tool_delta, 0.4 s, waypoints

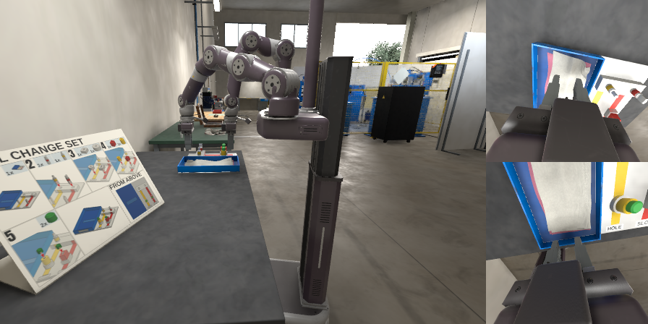R -62 275 1179, -2 100 1, -7 -1 100, 30. L -274 275 1165, -1 100 1, -8 -1 100, 30. Base. Camera 1236, 0 29 96, 100 -1 0

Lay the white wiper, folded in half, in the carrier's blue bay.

R500422460501499500500 L502423459501499500500 B500500500
